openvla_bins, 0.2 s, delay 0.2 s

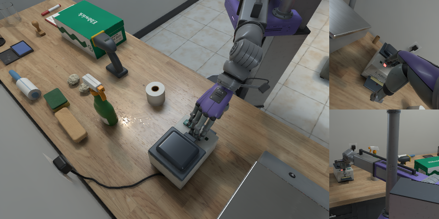R 139 51 618, -7 65 76, -67 53 -51, 93, tips 15 -10 122, 21 103 119, 4 105 123, -13 105 119, -28 102 98. Camera 643, -3 -57 -82

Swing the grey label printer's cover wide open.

126 124 119 128 128 128 255 128 128 128 128 128 128 128 128 128 128 128 128 128 128 128
